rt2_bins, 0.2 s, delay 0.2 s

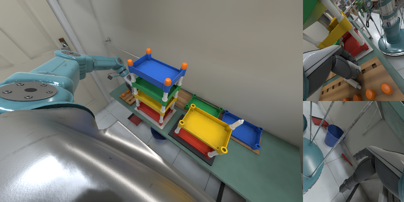R 129 -223 600, 4 -4 -100, 92 38 2, 96, tips 15 -12 123, 21 106 124, 4 106 125. L 409 462 896, 0 -1 -100, -15 99 -1, 10, tips 15 -32 124, 21 -57 125, 4 -57 125. Base. Head 38 53. Camera 96 46 1458, 47 37 -80, 62 -79 0

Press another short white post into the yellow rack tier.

0 128 128 128 128 128 128 0 128 128 128 128 128 128 128 128 128 145 127 161 129 131 144 255 128 128 128 128 128 128 128 128 128 128 128 128 128 128
